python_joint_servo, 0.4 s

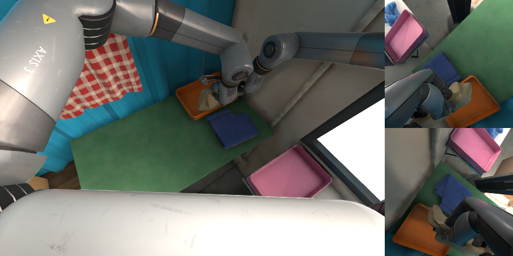R joints 80 66 -100 86 -70 48 2, 609 -177 235, 65 43 -63, -63 -17 -76, 4, tips 15 30 125, 24 49 124, 6 51 126, -13 48 121. L joints 102 18 -108 74 -84 55 108, 548 -70 239, 72 32 -62, 47 43 77, 4, tips 16 -30 124, 24 -49 125, 6 -50 125, -13 -49 121. Torso joints 805. Base. Head 2 62. Camera 115 2 741, 47 2 -88, 4 -100 0
right.servo_j([1.403, 1.156, -1.749, 1.504, -1.225, 0.838, 0.031])
right.gripper.move(0.004)
right.move_thumb(0.015, 0.030, 0.125)
right.move_index(0.024, 0.049, 0.124)
right.move_middle(0.006, 0.051, 0.126)
right.move_ring(-0.013, 0.048, 0.121)
left.servo_j([1.788, 0.321, -1.894, 1.286, -1.469, 0.961, 1.893])
left.gripper.move(0.004)
left.move_thumb(0.016, -0.030, 0.124)
left.move_index(0.024, -0.049, 0.125)
left.move_middle(0.006, -0.050, 0.125)
left.move_ring(-0.013, -0.049, 0.121)
torso.move(0.805)
base.move(0.000, 0.000, 0.000)
head.move(0.035, 1.081)

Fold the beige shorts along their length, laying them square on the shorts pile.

right.servo_j([1.373, 1.164, -1.731, 1.443, -1.194, 0.845, -0.045])
right.gripper.move(0.000)
right.move_thumb(0.021, 0.069, 0.108)
right.move_index(0.022, 0.029, 0.115)
right.move_middle(0.006, 0.038, 0.119)
right.move_ring(-0.013, 0.047, 0.121)
left.servo_j([1.762, 0.246, -1.875, 1.161, -1.450, 0.973, 1.833])
left.gripper.move(0.000)
left.move_thumb(0.021, -0.066, 0.109)
left.move_index(0.022, -0.030, 0.115)
left.move_middle(0.006, -0.039, 0.119)
left.move_ring(-0.012, -0.048, 0.121)
head.move(0.033, 1.079)
